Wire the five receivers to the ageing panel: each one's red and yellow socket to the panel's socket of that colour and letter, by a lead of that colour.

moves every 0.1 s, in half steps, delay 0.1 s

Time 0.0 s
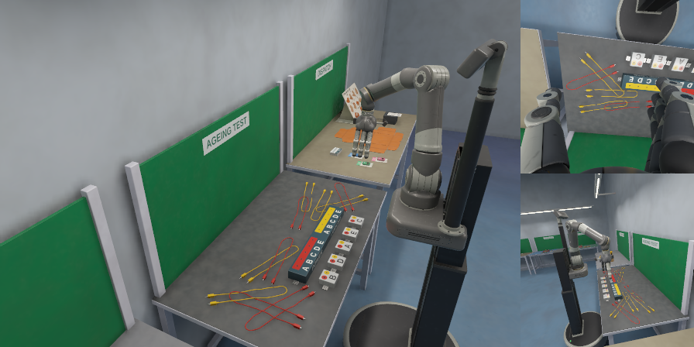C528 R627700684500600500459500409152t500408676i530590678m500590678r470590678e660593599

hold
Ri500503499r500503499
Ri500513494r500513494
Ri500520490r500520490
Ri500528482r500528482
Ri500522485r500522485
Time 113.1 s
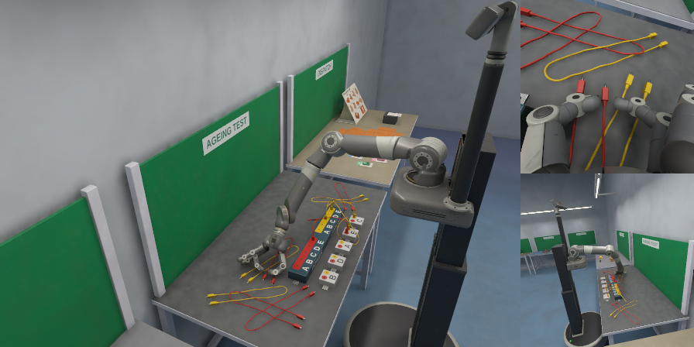C528 R495792554462563433408485537018t500478658i530623658m500519660r470619662e577670625

R500510500
hold
hold
Rt500505500m500496500
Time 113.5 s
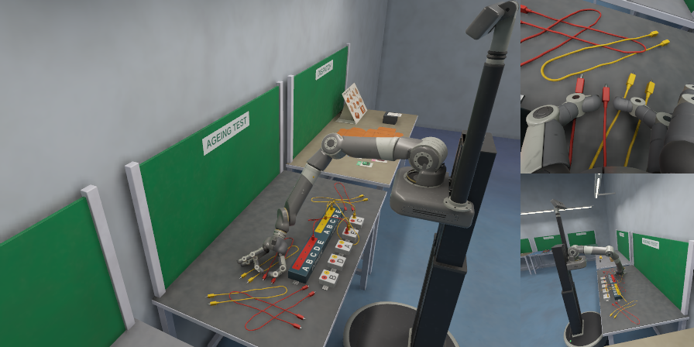C528 R495793553462563433409485538019t500478658i530623658m500519660r470619662e577671625

Rm500495500
Rt500505500
R498504501t500505499m500495500
Rm500495500
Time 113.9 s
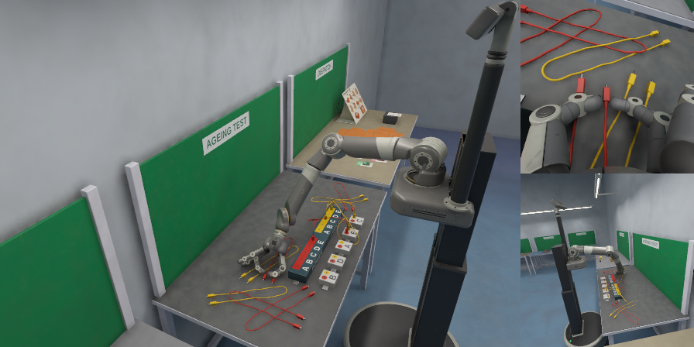C528 R495793553462564433409485538010t500481658i530623658m500515660r470619662e577671625

Rt500504499m500495500
Rt500504500m500495500
Rt500500499m500499500
Rt500503498i500499500m500494497r500504496
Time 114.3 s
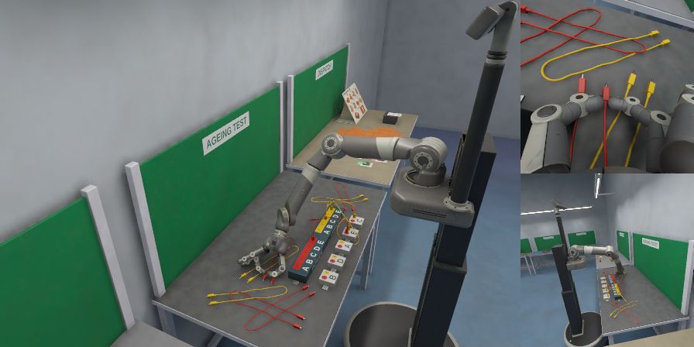C528 R495793553462564433409485538006t500483659i530623658m500511661r470619662e577671625

Rt500504498i500498501r500503498
Ri500498501r500502498
R501502502i500501499r500502499
R499498502t500505498i500502498m500494497
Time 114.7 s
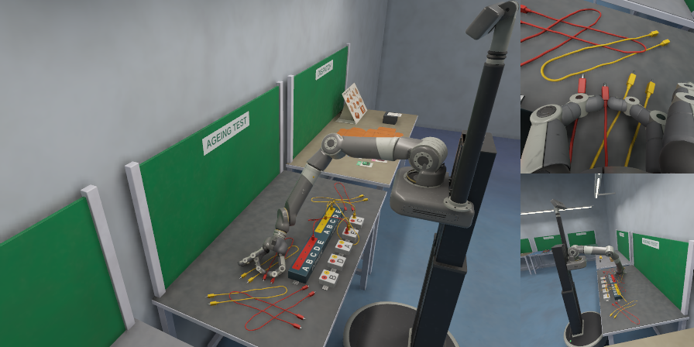C528 R495793553462563433409485538005t500483658i530616664m500511660r470620661e577671625

R499490502t500505497i500503498m500493496r500497503
R501480502t500506497i500502498m500492496r500497502
R500472500i500502498m500491496r500498502
R500470500i500500499m500490495r500498502
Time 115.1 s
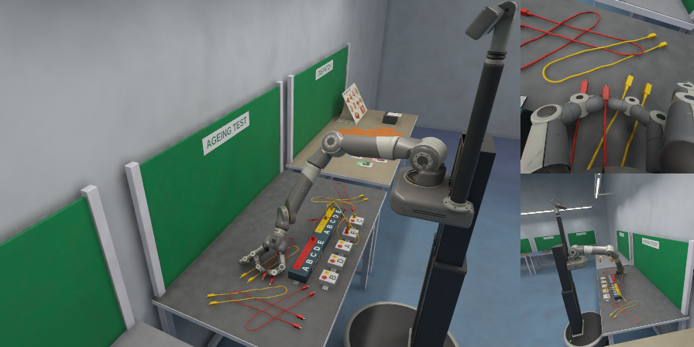C528 R495789554462563433409485538005t500483658i530615666m500511660r470618663e578668626

R500480500t500507496i500499501m500489494r500493505
Rt500508496i500499501
Ri500498501m500488493r500494504
Rr500499500
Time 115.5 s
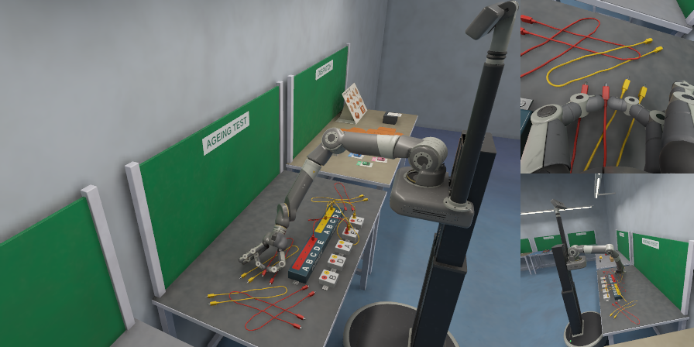C528 R495786554462564433409485538004t500483659i530611668m500511661r470606671e578666626

R500498500i500497502m500489494
R500486500t500507496i500495503m500490494r500503498
R500470500i500494504m500491495
R501442502t500506496i500496502
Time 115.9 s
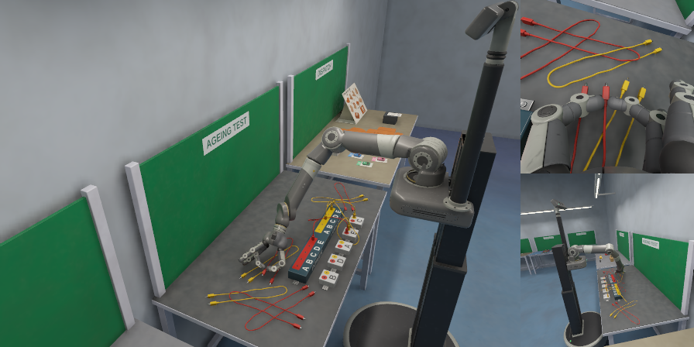C528 R495783554462563433409485538004t500483659i530606671m500511661r470604673e578663627

R501414502501502498500i500497502
R502390506505504496500
R502380508511506495500i500497501
R503386512514512492500t500507496i500499500m500490494
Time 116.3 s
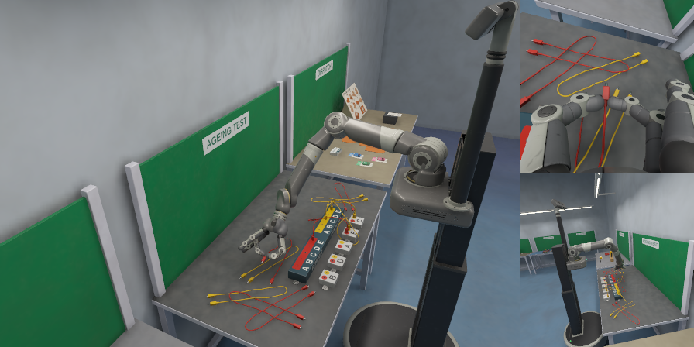C528 R495761555461567437410485540004t500483659i530603673m500511661r470604673e580640627

R504396513518514491500t500508495m500489493
R504402515521516492500t500509494i500497501m500487492
R504404515522518496500t500510494i500496502m500485491
R506404515522522498500i500495502
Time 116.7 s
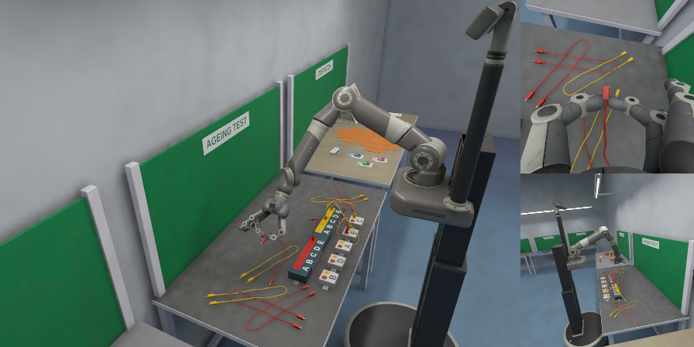C528 R496739559457577453415483549004t500483659i530600674m500511660r470604673e585611615

R505402517523524500500i500496502
R505400517522526504500i500496501
R504406515521526507500i500497501
R506420515516522506500
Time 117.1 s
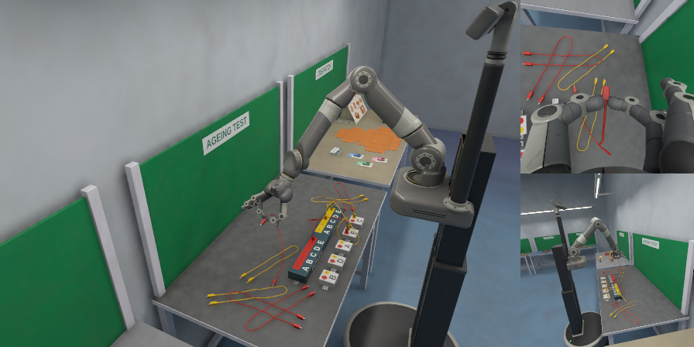C528 R497719563448582475426472561004t500483659i530595676m500511660r470604673e596588596

R503434512514520506500
R503444510512518507500
R503446510512518507500
R503448510510518507500
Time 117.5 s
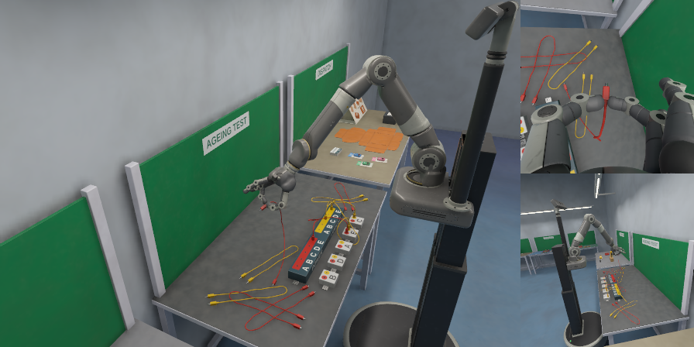C528 R498705566441580490437462568004t500483659i530594676m500511660r470604673e606577579

R502450508509516508500
R503456510507514509500
R503458510507514510500
R503460510507516509500m500486492r500503498
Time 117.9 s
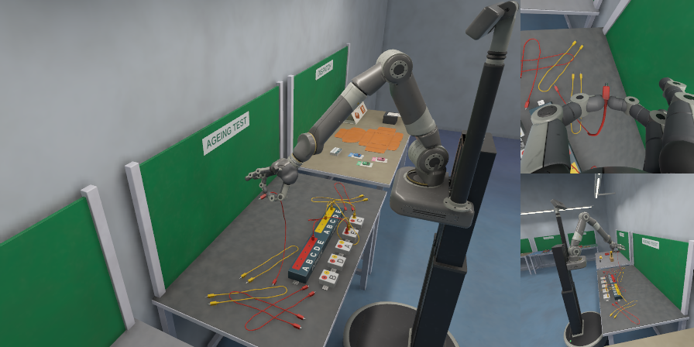C528 R498695568435576501448455573004t500483659i530594676m500511660r470605673e613573568

R504446507507518510500m500485491e538486452
R505414511510528520500
R509384524510542528500
R514378527507544533500
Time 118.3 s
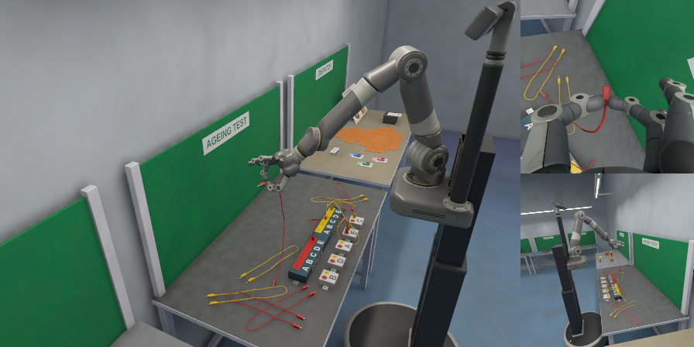C528 R499677571427566519471445579004t500483659i530594676m500511660r470604673e625568562

R509380524504544536500
R504378522503544539500
R504378522499544540500
R505376524496544543500
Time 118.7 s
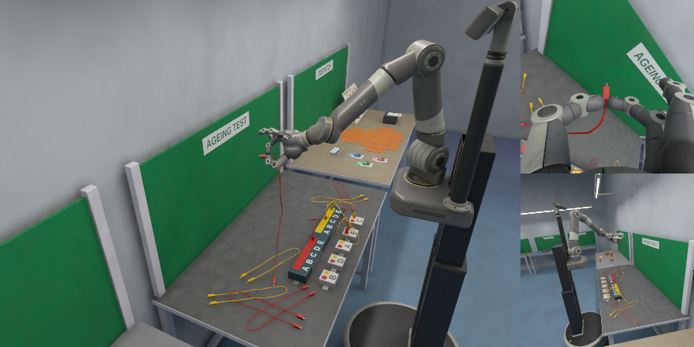C528 R501650577422545544514443581004t500483659i530594676m500511660r470604673e636565563

R505376524494544545500
R502376522491544548500
R502374522489544549500
R503374524487544549500
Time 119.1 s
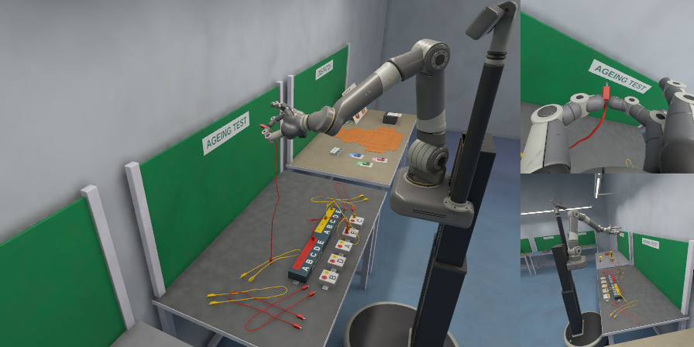C528 R502623583429523566556462573004t500483659i530594676m500511660r470605673e637565562

R500378523485542550500
R499390519486536546500
R501406516488530539500
R499434513493522527500
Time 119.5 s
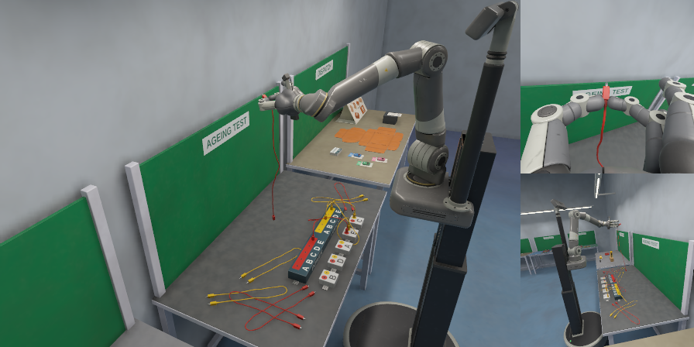C528 R503599588444511582582493557004t500483659i530594676m500511660r470605673e633566559

R500460506496512516500
R499482502
R500494500501502502500
hold
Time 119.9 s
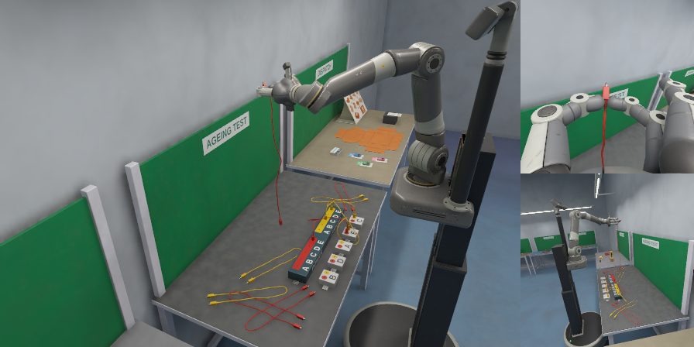C528 R503593589448509585585499552004t500483659i530594676m500511660r470605673e632567558

R498500501501500502500
hold
hold
hold
